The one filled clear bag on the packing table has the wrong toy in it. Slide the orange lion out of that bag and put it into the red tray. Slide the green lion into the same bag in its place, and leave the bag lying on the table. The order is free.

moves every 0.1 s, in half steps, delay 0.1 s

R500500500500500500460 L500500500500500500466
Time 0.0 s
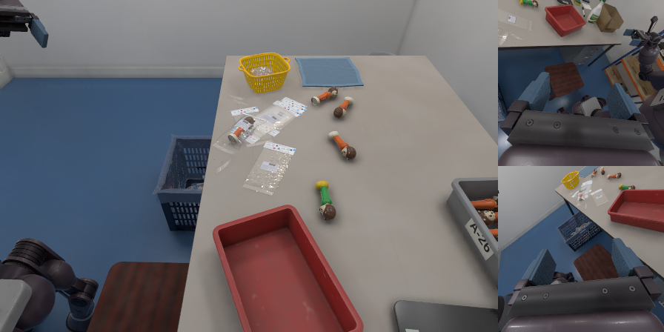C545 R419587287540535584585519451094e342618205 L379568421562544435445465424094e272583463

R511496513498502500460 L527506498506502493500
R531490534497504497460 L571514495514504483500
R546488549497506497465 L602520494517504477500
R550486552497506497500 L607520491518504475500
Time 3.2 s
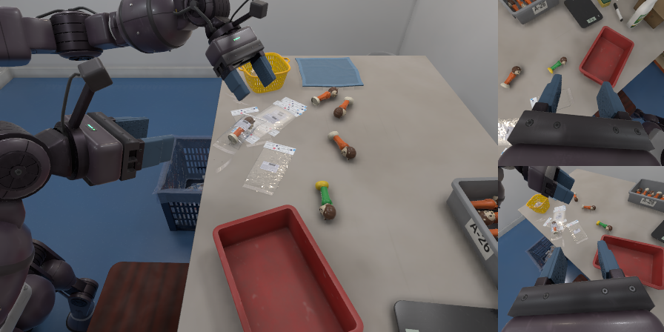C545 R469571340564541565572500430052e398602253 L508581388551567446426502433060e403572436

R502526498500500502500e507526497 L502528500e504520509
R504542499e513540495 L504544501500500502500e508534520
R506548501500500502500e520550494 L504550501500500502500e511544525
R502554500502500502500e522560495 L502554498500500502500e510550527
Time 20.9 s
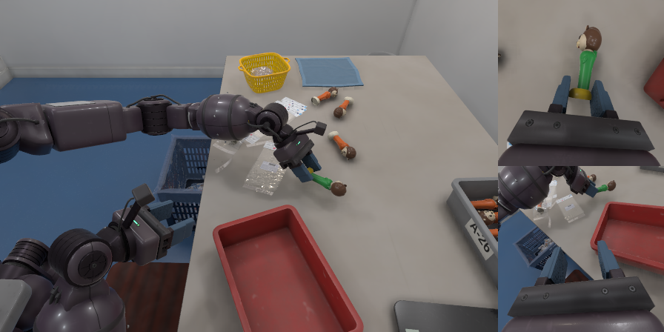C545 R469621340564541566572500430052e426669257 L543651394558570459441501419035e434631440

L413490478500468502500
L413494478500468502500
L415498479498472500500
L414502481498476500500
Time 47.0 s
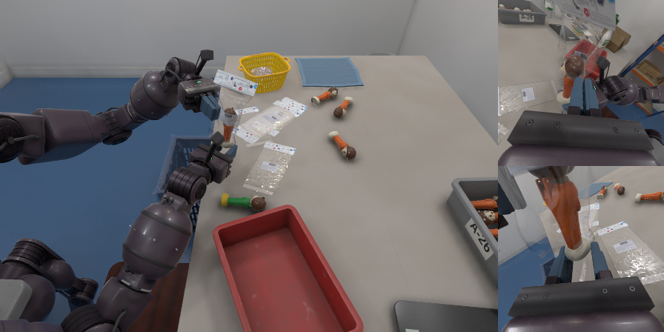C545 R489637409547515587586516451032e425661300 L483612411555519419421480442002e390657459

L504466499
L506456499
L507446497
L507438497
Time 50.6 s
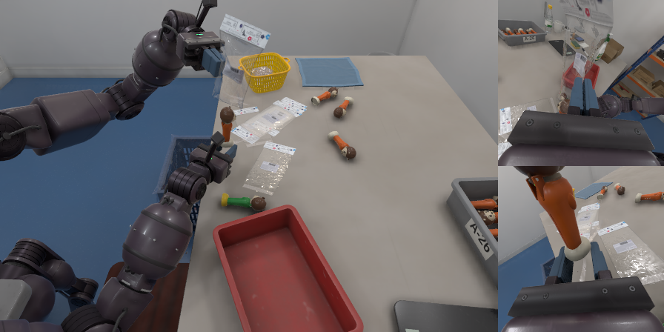C545 R489637409546515587586516451032e425661300 L488582410555519419421480442002e404635464

hold
hold
hold
R510494476484494498500 L500502500
R520486447470490495500e556458441 L502504500498500502500
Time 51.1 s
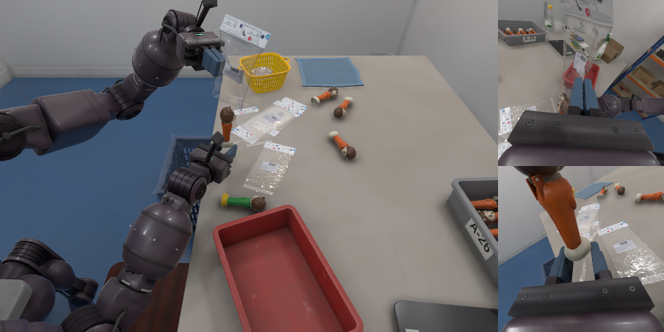C545 R489637409546515587586516451032e425661300 L488582410555519419421480442002e404635464

R523480433464488494500 L504508499488498510500
R520484437464488494500 L504514499477492519500
R522484437464488494500 L506518499472490522500
R525482434464488494500 L508518500470490522500
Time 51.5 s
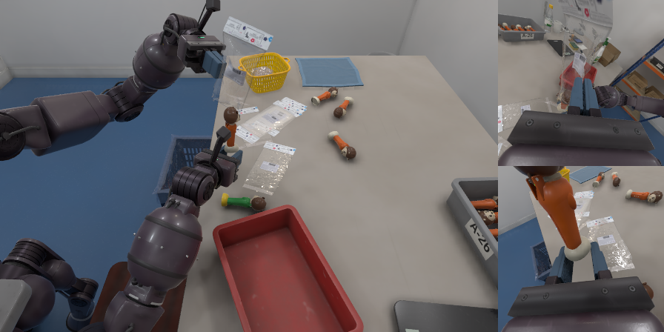C545 R493634397541534585590501456032e437651288 L489583410556516419425469442002e403637463

R523482435464488494500 L506516499470490522500
R520484437466488494500 L506518501470490524500
R523484433466488494500 L508518502470490524500e489526493
R523484433464488494500 L508520500470490522500
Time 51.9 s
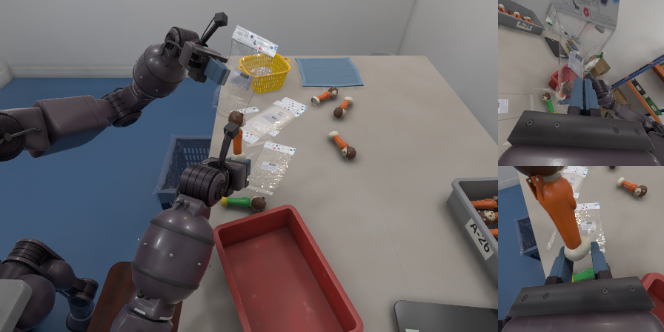C545 R498631383536553577593487466032e445640278 L490587410560508421436445446002e400642463

R525486434465488492500 L508518500470490522500
R526488432465488492500 L506518501470490522500
R527494428464488494500 L508518502470490522500
R528498429466488494500 L508520502470490522500
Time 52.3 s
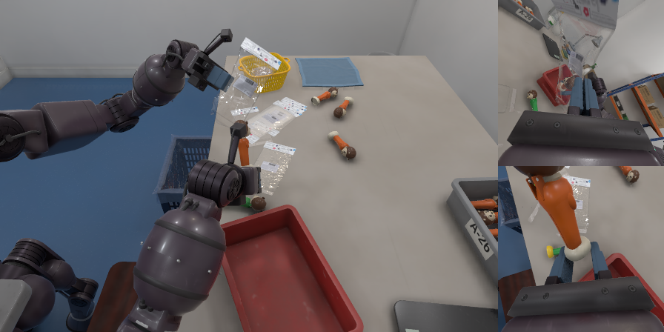C545 R503628369533570563594474480032e449629270 L492591410566501425451424456002e397647462

R531500425466490494500 L508520500470490524500
R532504423464490494500 L508520500470490524500
R534508422464488494500 L508518502470490522500
R537512420464488494500 L508520502470490522500
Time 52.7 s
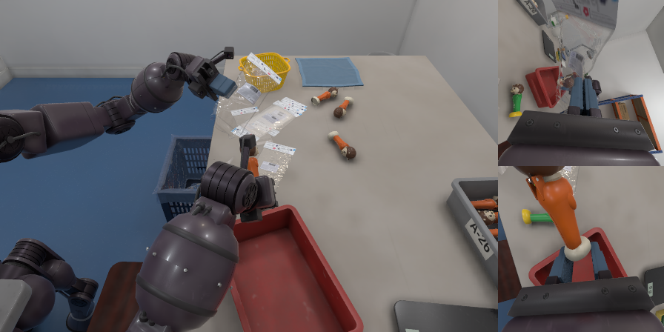C545 R510628353532583546594466496032e451620264 L494596410572496431469409472002e394649462

R537514418465488492500 L508520502470490522500e485504503
R537514418465488492500 L508520502470490522500e487504503
R537514418466490494500 L506520501470490524500e487502505
R537516418466490494500 L508522502472490524500e488500506
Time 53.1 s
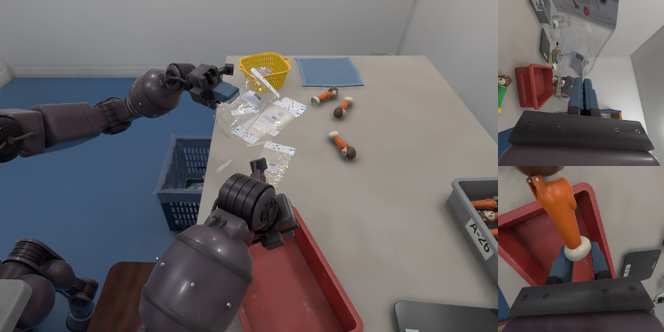C545 R518631335533591526592463514032e452614258 L495600411578493438485401492002e390650463

R533518425465488492500 L508520502472490522500e494504501
R529524435467490493500 L508518502470490522500e497512493
R523542452479494495500 L508522502470490524500
R515554471490498498500 L508522502470490524500
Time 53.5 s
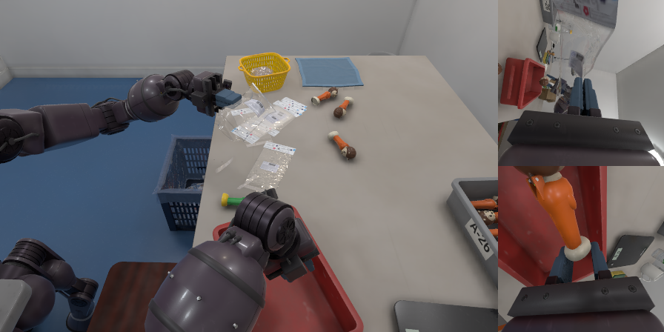C545 R525635319536593505588464531032e452610254 L497604411584495445502401513002e389651463

R505570487 L508522502470488524500
R503574497 L508522502468488522500
R500564500 L508520502470490522500
R500544500500500500514 L508520502470490524500
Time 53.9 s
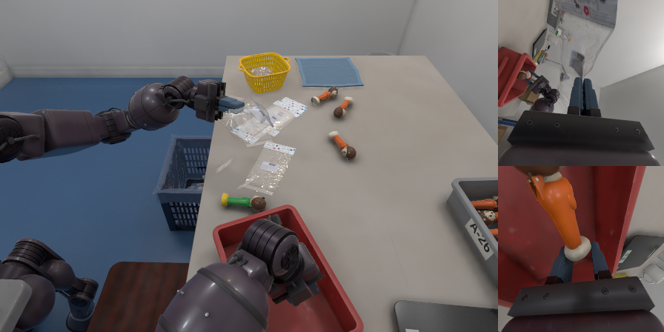C545 R527649315537593501587465533032e451616252 L499609412589498454517408536002e390658458

R498528500 L506522501470490524500
R498518500 L506524501470490522500
R500508500 L508522502470490522500
R500500500 L508522500470490522500e513524470
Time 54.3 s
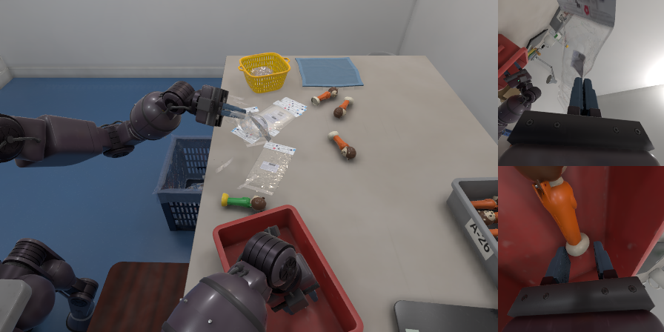C545 R527656315537593501587465533046e450620252 L500614412592504460527422557002e393666450

R500486500 L506522499470490522500
R500468500 L506524501470490524500
R500440502 L506522501470490524500
R500420502 L506520501473490521500
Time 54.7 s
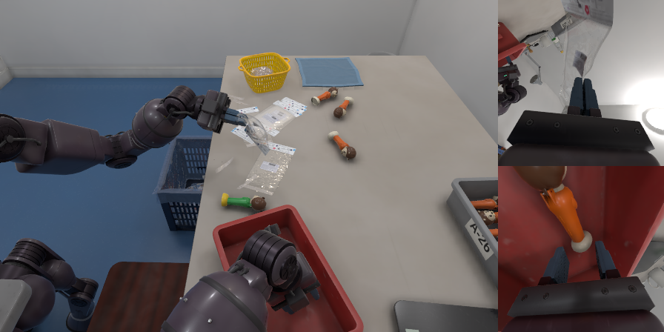C545 R527654315537593501587465533046e451619252 L502619412593511466534443575002e395671443

R500412500 L504512501483494513500
R500420500 L502504500
R500450500
hold
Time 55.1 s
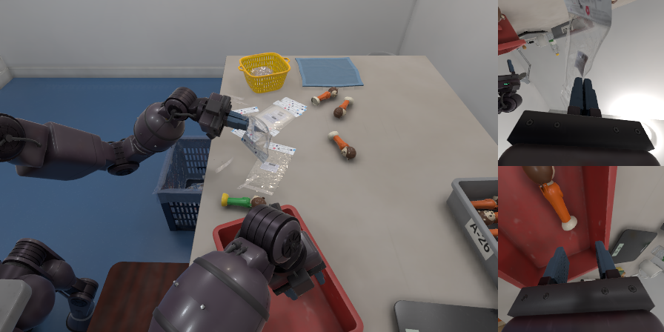C545 R527636315537593501587464533046e452609253 L502621412594516469535457583002e397674439

hold
R500500500
hold
hold
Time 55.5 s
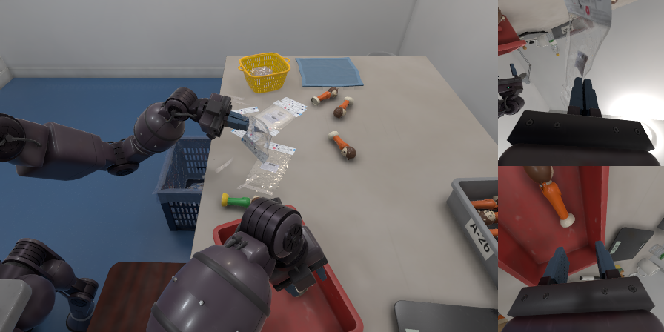C545 R527634315537593501587465533046e452608253 L502622412594516469535457583002e397674439

hold
R480500534495486497504
R455496570489474493500
R444494586485468493500
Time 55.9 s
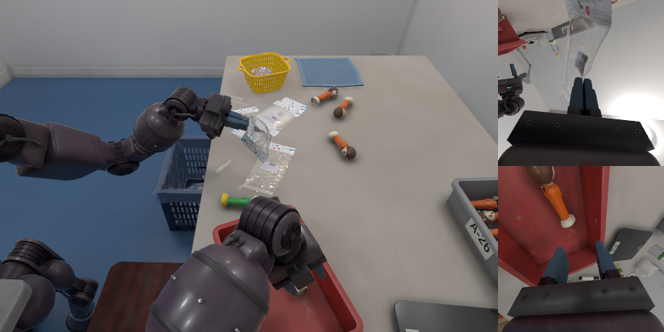C545 R525634317538593501586464537046e452608254 L502622412594516469535456583002e397674439

R447494582485468493500e504500536
R447496580485470493500
R447496582487470493500
R447494582487470493500
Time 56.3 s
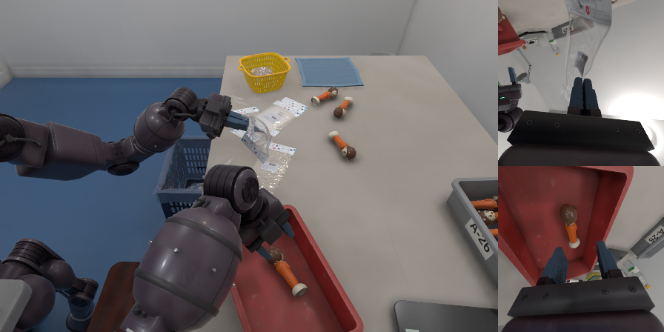C545 R513633335543590501572465559050e453608261 L502622412594516469535457583002e397674439

R447496582485470493500
R449498581485470493500
R449502579485468495500
R452510575487468493500
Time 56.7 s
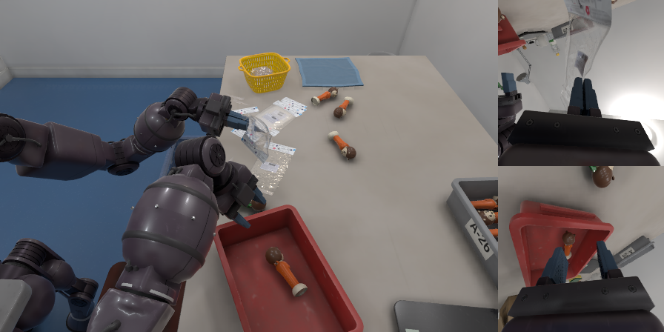C545 R502632353548588502555469578050e453606271 L502622412594516469535457583002e397674439

R457522572487470493500
R465536564487470493500
R470546561485470493500
R473556557485470493500
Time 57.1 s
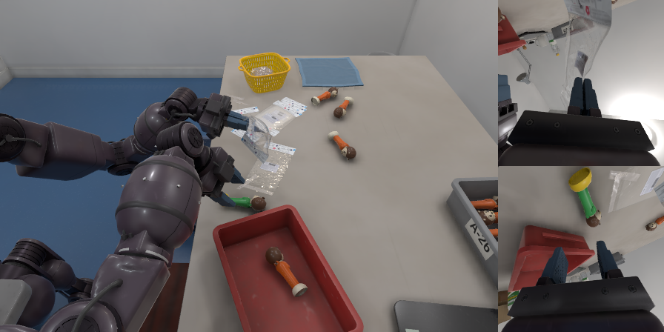C545 R492636369552586505533475591050e452605282 L502622412594516469535457583002e397674439

R476554554487472493500
R485534531493482496500
hold
R500500500
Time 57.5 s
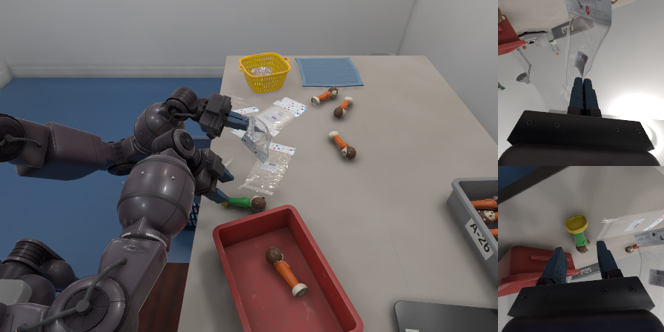C545 R487647379554584507514483597050e450609290 L502622412594516469535457583002e397674439

hold
R500502500
R500506500
R500510502500502500500
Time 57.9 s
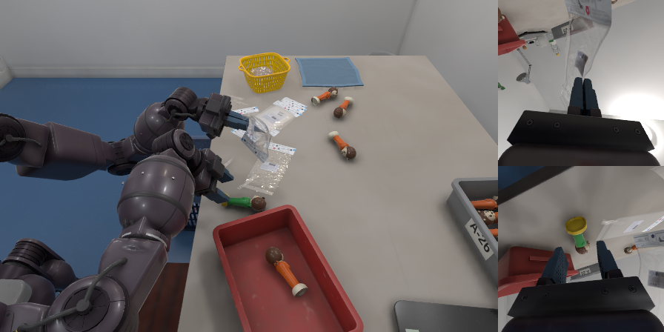C545 R487647379554584507514482597050e450609290 L502622412594516469535457583002e397674439

R500512502
R502510502500502498500
R502510500500502498500
R500512502500504500500
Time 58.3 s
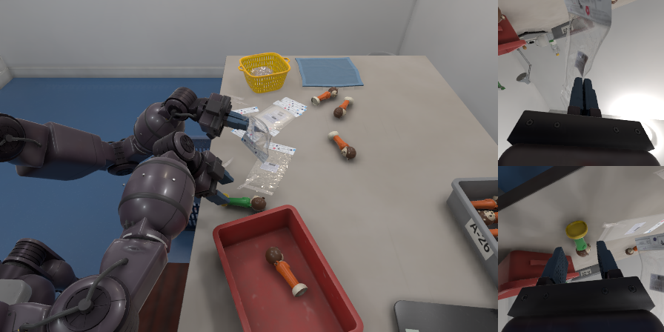C545 R487649379555583507515482597050e450610291 L502622412594516469535456583002e397674439

R502512502
R502512502
R500512502
R500512502
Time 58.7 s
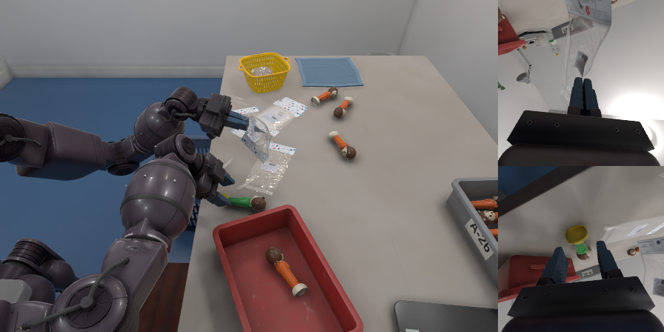C545 R488651380555583506517482597050e450611292 L502622412594516469535457583002e397674439

R500510502
R500510502
R500510502
R502512502
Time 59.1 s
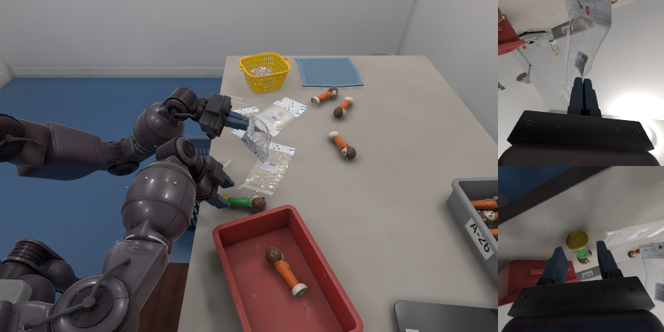C545 R488654380555583506517482597050e449613292 L502622412594516469535457583002e397674439

R502512502
R500510502
R500510502
R502512500
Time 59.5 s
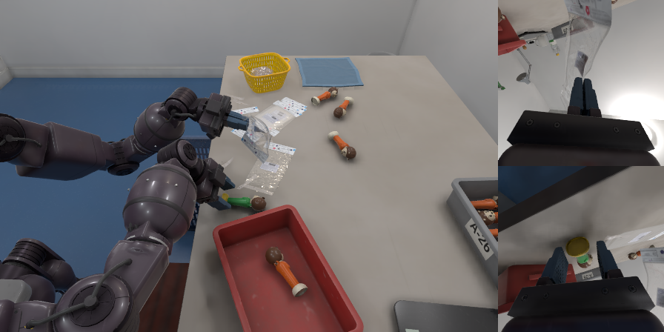C545 R488656381555583506517482597050e449614293 L502622412594516469535457583002e397674439

R502512500500502500500
R500510502
R500500500500500500500
hold
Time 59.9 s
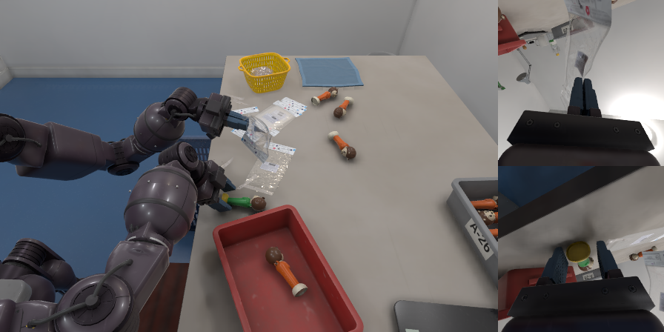C545 R488658381555583505518482597050e449615294 L502621412594516469535456583002e397674439

hold
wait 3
R500498500
R500498500500500500493
hold
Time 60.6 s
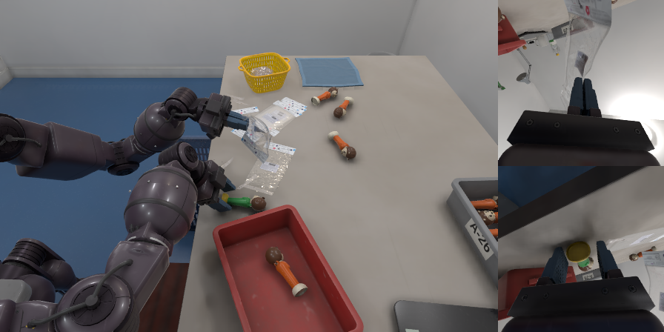C545 R488658381555583505517482597050e449615293 L502622412594516469535457583002e397674439

hold
hold
R500498500500500500493
hold
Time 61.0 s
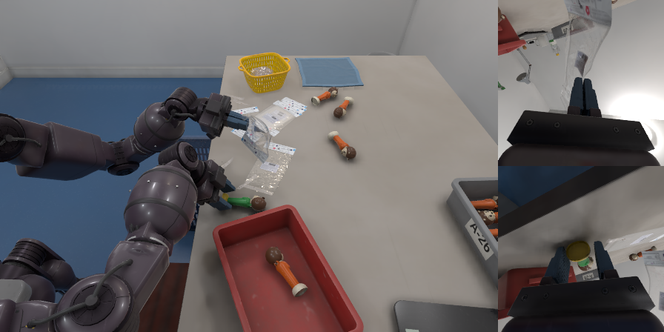C545 R488658381555583505517482597043e449614293 L502622412594516469535457583002e397674439

R500500500500500500493
hold
hold
hold
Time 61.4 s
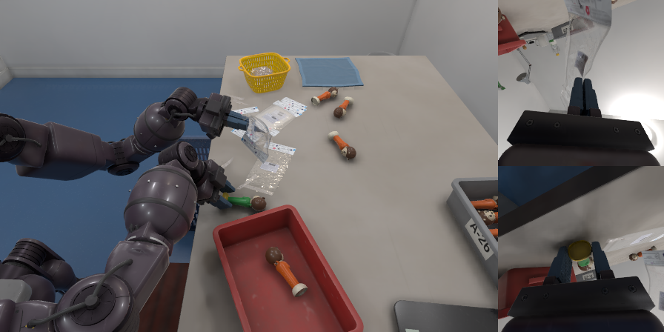C545 R488658381555583505517482597036e449614293 L502622412594516469535457583002e397674439

R497472497
R495446495
R497436495504502501500
R497444495507504504500
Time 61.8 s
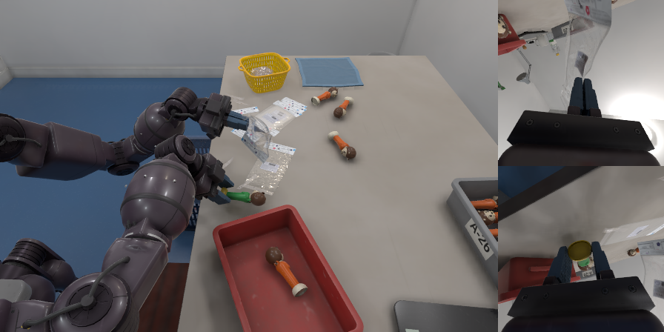C545 R487650380555583506518482597036e449611292 L502621412594516469535456583002e397674439

R499450494514510509500
R502452492523516515500
R501454494529520517500
R501458494529520517500
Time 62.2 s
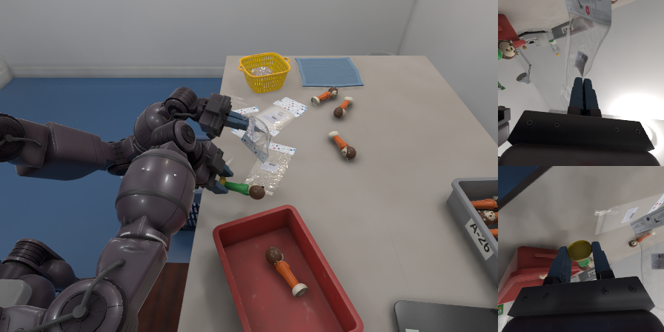C545 R487639379549587512528471592036e451607289 L502622412594516469535456583002e397674439

R501458494529520517500
R501458494529520517500
R504456493529520517500
R504456493529518517500
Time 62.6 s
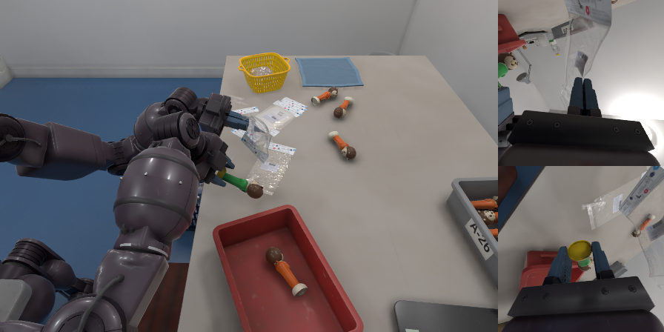C545 R488630377540588525546457578036e452608284 L502622412594516469535457583002e397674439

R503456495529518517500
R503458497527520516500
R505458497527520516500
R505458497529520515500
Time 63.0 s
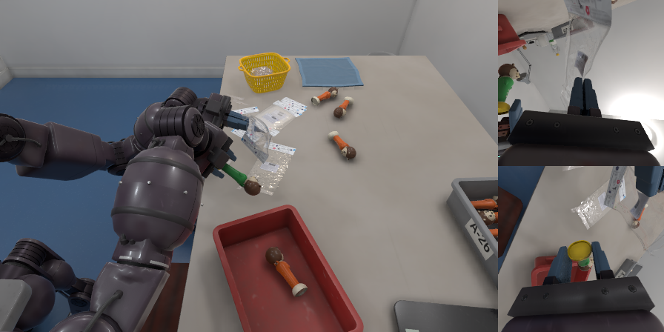C545 R488620376534586538562449560036e452608280 L502622412594516469535457583002e397674439

R507458497529520515500e500516490
R509460498529518517500
R508460500529518517500
R511460498529520517500
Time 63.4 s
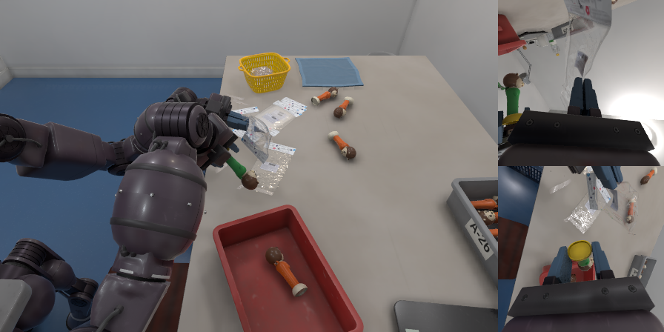C545 R490611376530580552576447538036e452611278 L502622412594516469535457583002e397674439

R510460500529520517500
R512462503529520517500
R512462503529520517500
R514462503529520517500
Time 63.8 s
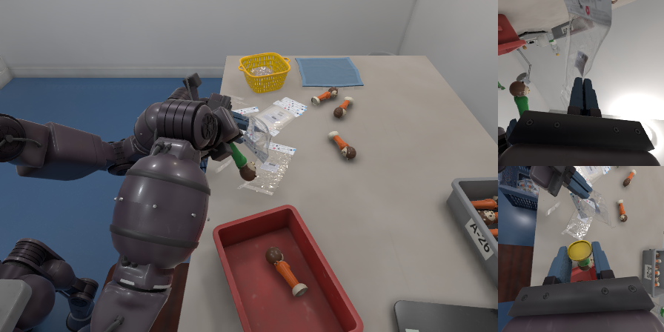C545 R492603376529571564586452515036e452613277 L502622412594516469535456583002e398674439

R516464504527518514500
R515464505527518514500
R515464505529520517500
R517464506529520517500
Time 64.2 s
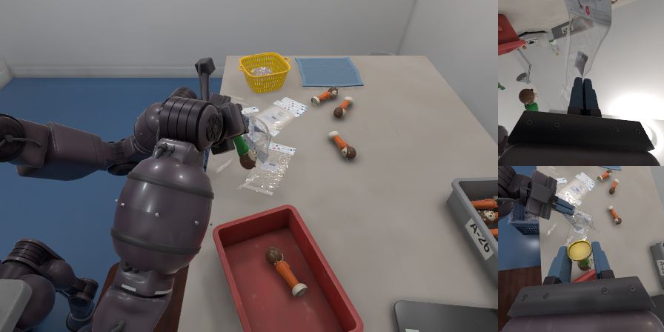C545 R496594377531560574592462493036e452614277 L502622412594516469535457583002e398674439

R519466506529520517500
R519468506529520517500
R519468506529520515500
R519466506529520515500
